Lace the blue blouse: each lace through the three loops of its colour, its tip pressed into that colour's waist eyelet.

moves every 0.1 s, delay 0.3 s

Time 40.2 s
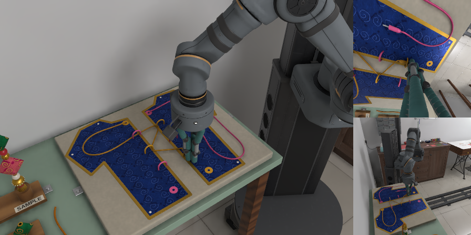C542 R507673401500600500600500509004e553563401

R499499483500529500500
R498499484500530500500
R498500484500530500500
R496501484500529500500
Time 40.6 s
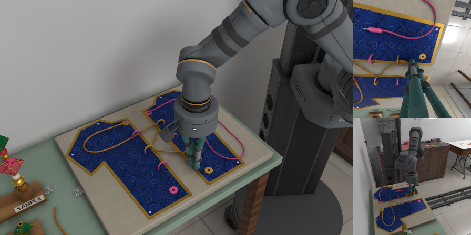C542 R508672394500600500597500477003e555563397

R495502484500527500500
R496504486500520500500
R498504489500512500510
R500502494500506500508
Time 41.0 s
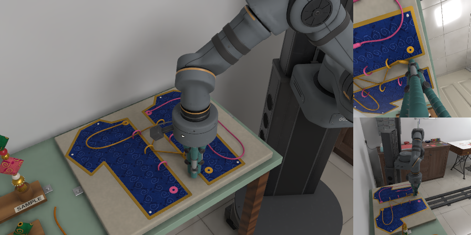C542 R507672388500600500581500442003e555565394

hold
hold
R500500501499500500508
R500496501495500502500
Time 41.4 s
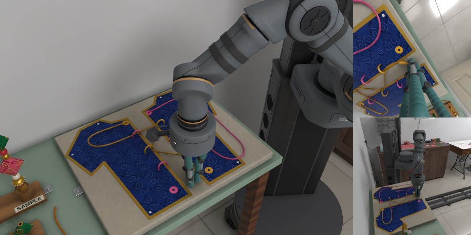C542 R506674383500600500567500426013e553567392

R501491502489500504500
R505488505482500506500e517490525
R508488508476500507500
R511490510473500509500
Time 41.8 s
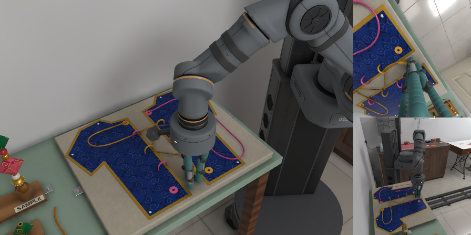C542 R506673383499600497567498425021e554566393

R512494512473500509500
R512495512473500509500
R511495511474500509500
R509496509479500507500
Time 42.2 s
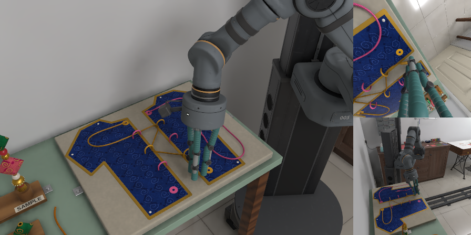C542 R510668386489593465568481429022e562562406

R506497506486500505500
R503499503492500503500
R502500501
R501500500499499500500
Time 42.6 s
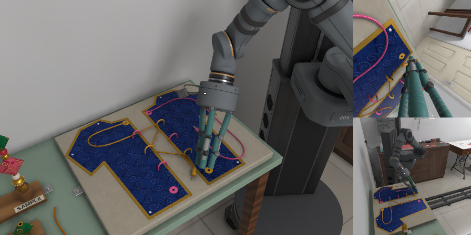C542 R515666391479573435571465438022e563567424

hold
hold
R496503500501497500500
R490506501501494500500
